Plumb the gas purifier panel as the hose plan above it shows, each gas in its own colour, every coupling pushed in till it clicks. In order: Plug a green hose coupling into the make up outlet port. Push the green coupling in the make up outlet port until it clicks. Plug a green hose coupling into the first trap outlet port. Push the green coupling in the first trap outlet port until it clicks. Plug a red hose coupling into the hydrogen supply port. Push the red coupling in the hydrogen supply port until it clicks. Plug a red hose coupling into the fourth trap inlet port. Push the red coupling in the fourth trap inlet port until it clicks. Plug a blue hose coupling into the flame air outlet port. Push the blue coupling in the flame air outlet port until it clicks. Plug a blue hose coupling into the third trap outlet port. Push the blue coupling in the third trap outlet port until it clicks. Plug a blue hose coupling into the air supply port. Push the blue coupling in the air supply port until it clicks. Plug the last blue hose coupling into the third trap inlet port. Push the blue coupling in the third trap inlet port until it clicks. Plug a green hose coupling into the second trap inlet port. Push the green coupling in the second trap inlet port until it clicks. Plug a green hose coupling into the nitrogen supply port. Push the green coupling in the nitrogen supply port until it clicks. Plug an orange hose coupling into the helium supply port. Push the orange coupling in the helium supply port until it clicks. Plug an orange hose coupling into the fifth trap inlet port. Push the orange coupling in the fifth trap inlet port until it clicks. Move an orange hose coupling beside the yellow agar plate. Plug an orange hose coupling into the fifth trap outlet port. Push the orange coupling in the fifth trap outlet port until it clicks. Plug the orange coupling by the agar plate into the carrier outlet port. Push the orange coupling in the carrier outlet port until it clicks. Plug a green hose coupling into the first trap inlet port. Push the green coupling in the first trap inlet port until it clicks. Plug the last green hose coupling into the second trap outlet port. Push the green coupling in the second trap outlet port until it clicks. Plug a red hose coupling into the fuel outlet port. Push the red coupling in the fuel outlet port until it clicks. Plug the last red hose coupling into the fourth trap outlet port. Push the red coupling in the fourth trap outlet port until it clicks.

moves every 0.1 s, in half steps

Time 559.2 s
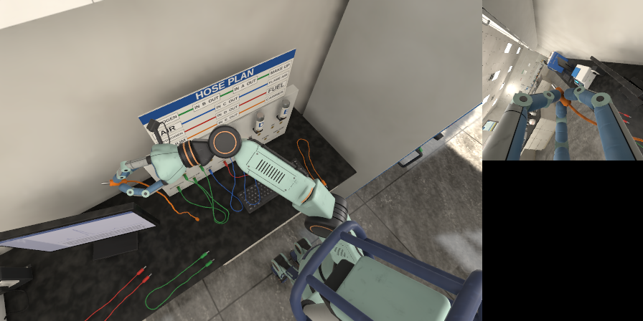C562 R433615300407517468515598510010t500488644i512505644m487505644e559648288

hold
hold
hold
hold
hold
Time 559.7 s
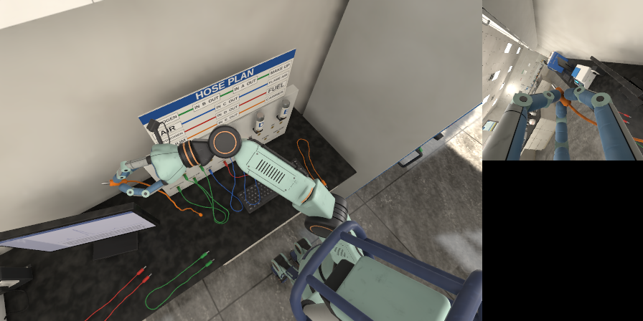C562 R433615300407517468515598510010t500488644i512505644m487505644e559648288

hold
hold
hold
hold
hold
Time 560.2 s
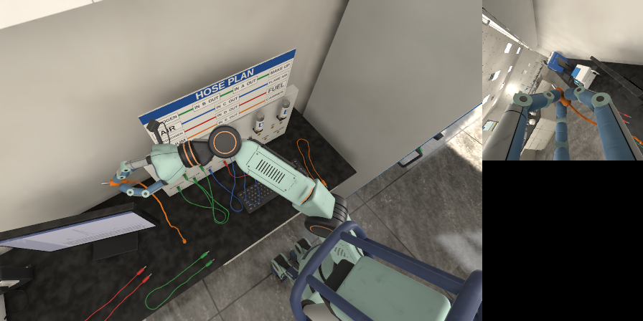C562 R433615300407517468515598510010t500488644i512505644m487505644e559648288

hold
hold
hold
hold
hold
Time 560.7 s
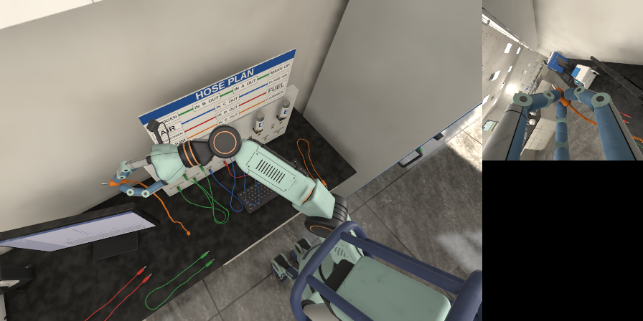C562 R433615300407517468515598510010t500488644i512505644m487505644e559648288

Rm516498491
hold
hold
hold
hold
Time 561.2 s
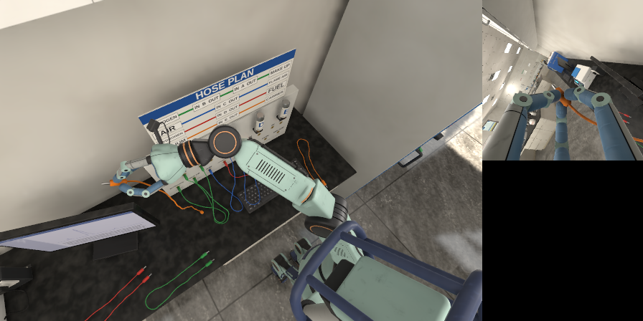C562 R433615300407517468515598510010t500488644i512505644m487505643e559648288

hold
hold
hold
hold
hold
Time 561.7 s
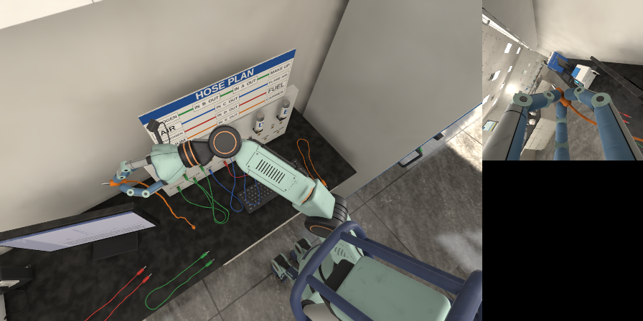C562 R433615300407517468515598510010t500488644i512505644m487505643e559648288

hold
hold
hold
Rm516498492
hold
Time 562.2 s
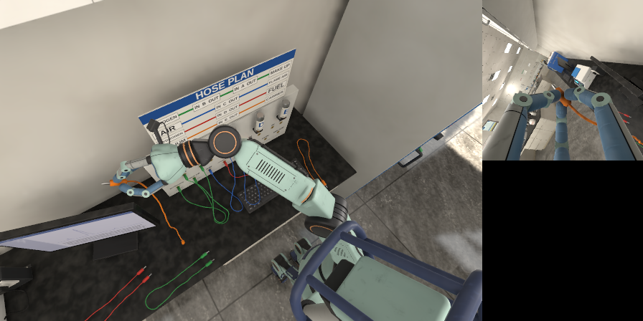C562 R433615300407517468515598510010t500488644i512505644m487505644e559648288

hold
hold
hold
hold
hold
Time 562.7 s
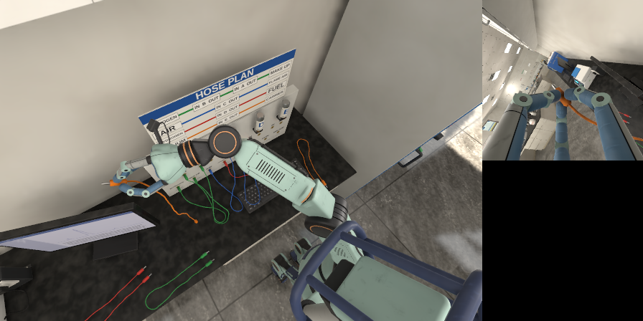C562 R433615300407517468515598510010t500488644i512505644m487505644e559648288

hold
hold
hold
hold
hold
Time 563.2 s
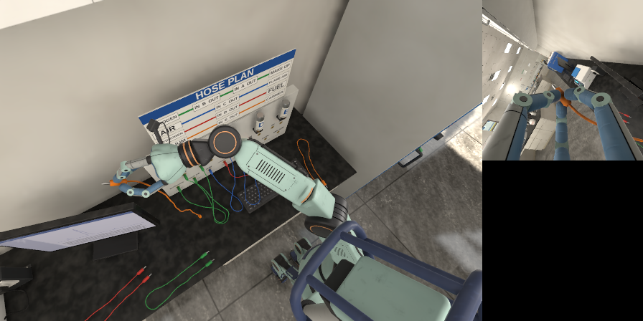C562 R433615300407517468515598510010t500488644i512505644m487505644e559648288

hold
hold
hold
hold
hold
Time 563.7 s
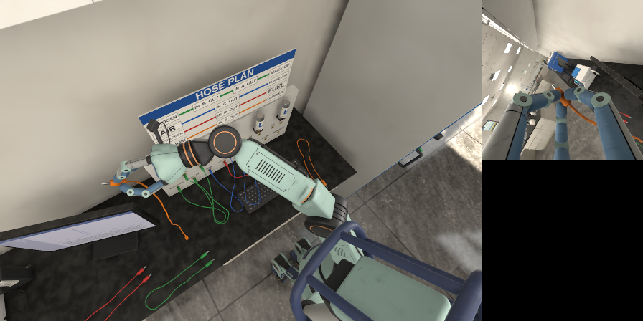C562 R433615300407517468515598510010t500488644i512505644m487505644e559648288

hold
Ri484498492
hold
hold
hold
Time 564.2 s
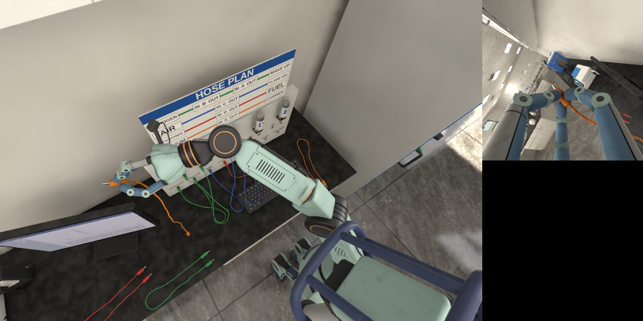C562 R433615300407517468515598510010t500488644i512505644m487505644e559648288

hold
hold
hold
hold
hold
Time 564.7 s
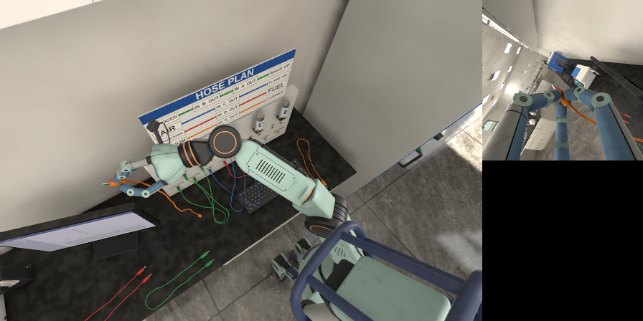C562 R433615300407517468515598510010t500488644i512505644m487505644e559648288

hold
hold
hold
hold
hold
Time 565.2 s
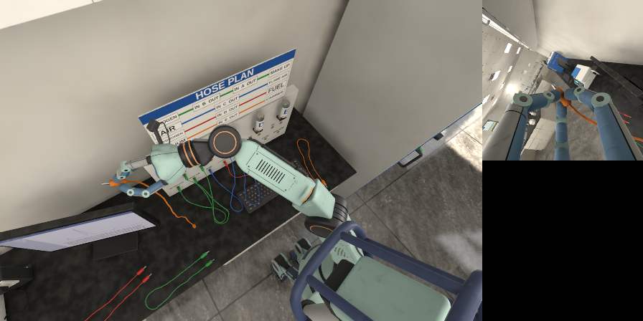C562 R433615300407517468515598510010t500488644i512505644m487505644e559648288

hold
hold
hold
hold
hold
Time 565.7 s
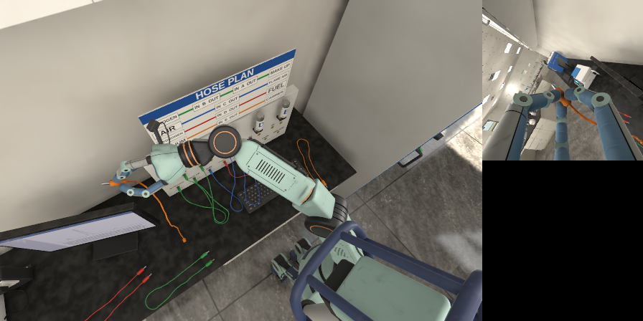C562 R433615300407517468515598510010t500488644i512505644m487505644e559648288

hold
hold
Rm515498493
hold
hold
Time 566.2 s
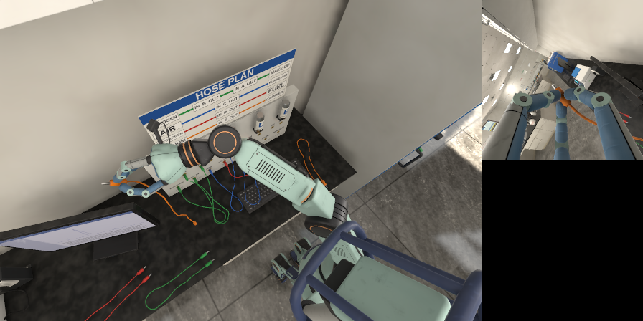C562 R433615300407517468515598510010t500488644i512505644m487505644e559648288

hold
hold
hold
Rt500501499
hold
